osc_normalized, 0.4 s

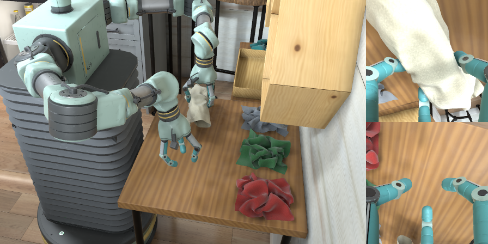R 462 -240 110, 25 0 -97, -93 26 -25, 50, tips 0 -33 146, 29 16 146, -28 17 147. L 465 99 86, 0 -1 -100, -99 -14 0, 64, tips 0 49 147, 28 -22 145, -28 -23 145. Base. Camera 618 -999 846, -16 77 -62, 98 20 0

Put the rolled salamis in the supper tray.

[0.000, 0.000, 0.000, 0.000, 0.000, 0.000, 0.29, 0.000, 0.000, 0.000, 0.000, 0.000, 0.000, 0.000, 0.000, 0.000, 0.073, 0.104, 0.048, 0.003, 0.001, 0.279, 0.30, 0.000, 0.000, 0.000, 0.000, 0.000, 0.000, 0.000, 0.000, 0.000, 0.000, 0.000, 0.000]
